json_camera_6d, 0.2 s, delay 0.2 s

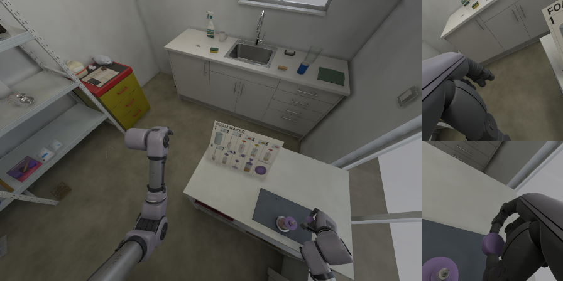R 460 376 658, 2 52 86, 72 -60 35, 13, tips 12 27 108, 23 66 109, 5 44 63, -12 42 56, -28 40 51. L -218 13 700, 0 53 85, -11 84 -53, 96, tips 15 12 123, 26 -105 124, 5 -106 125, -16 -106 122, -40 -102 103. Base. Camera 942, 0 -53 -85
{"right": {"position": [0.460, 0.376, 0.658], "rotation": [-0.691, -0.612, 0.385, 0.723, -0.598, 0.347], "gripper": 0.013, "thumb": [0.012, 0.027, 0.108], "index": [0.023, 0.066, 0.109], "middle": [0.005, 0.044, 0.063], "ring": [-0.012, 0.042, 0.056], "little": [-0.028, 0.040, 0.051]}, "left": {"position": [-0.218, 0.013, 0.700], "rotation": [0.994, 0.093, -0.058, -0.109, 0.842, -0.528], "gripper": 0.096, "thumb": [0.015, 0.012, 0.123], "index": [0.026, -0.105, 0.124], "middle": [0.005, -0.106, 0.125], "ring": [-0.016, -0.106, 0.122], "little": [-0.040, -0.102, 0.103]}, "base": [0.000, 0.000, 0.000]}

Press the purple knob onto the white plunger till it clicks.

{"right": {"position": [0.417, 0.382, 0.652], "rotation": [-0.692, -0.611, 0.384, 0.721, -0.596, 0.353], "gripper": 0.000, "thumb": [0.021, 0.055, 0.093], "index": [0.021, 0.038, 0.091], "middle": [0.005, 0.044, 0.063], "ring": [-0.012, 0.042, 0.056], "little": [-0.027, 0.040, 0.051]}, "left": {"position": [-0.219, 0.012, 0.700], "rotation": [0.994, 0.093, -0.058, -0.110, 0.842, -0.528], "gripper": 0.096, "thumb": [0.015, 0.012, 0.123], "index": [0.026, -0.105, 0.124], "middle": [0.005, -0.106, 0.125], "ring": [-0.016, -0.106, 0.122], "little": [-0.040, -0.102, 0.103]}, "base": [0.000, 0.000, 0.000]}
